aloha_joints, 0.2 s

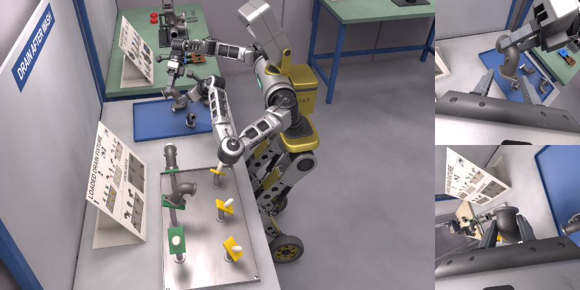R joints 85 39 -61 100 -87 72 72, 505 -54 266, 31 62 -72, -8 -74 -67, 41. L joints 81 38 -60 128 -117 72 50, 433 5 273, 57 -59 -57, -66 -74 11, 56. Torso joints 348. Base. Camera 435 1419 1176, -7 -76 -64, -99 12 -3
[1.418, 0.657, -1.048, 2.226, -2.043, 1.253, 0.871, 0.51, 1.482, 0.681, -1.066, 1.742, -1.521, 1.262, 1.251, 0.37, 0.348, 0.000, 0.000, 0.000]

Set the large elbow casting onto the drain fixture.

[1.413, 0.637, -1.057, 2.218, -2.055, 1.246, 0.866, 0.51, 1.483, 0.682, -1.063, 1.743, -1.518, 1.262, 1.251, 0.01, 0.349, 0.000, 0.000, 0.000]
